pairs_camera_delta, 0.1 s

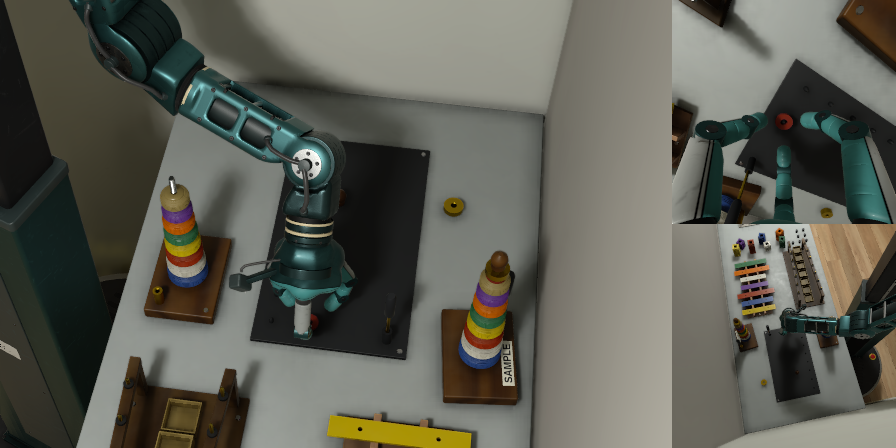R -37 116 1503, -1 59 81, 12 -80 59, 46, tips 0 -31 152, 27 16 152, -27 16 152. Base. Camera 1332, 1 -59 -81

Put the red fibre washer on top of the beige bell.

position x=+0 y=+10 z=+14 grip=-8 thumb thumb_x=+0 thumb_y=+3 thumb_z=+0 index index_x=-4 index_y=-2 index_z=+0 middle middle_x=+4 middle_y=-2 middle_z=+0 | base forward=+0 left=+0 turn_left=+0.0
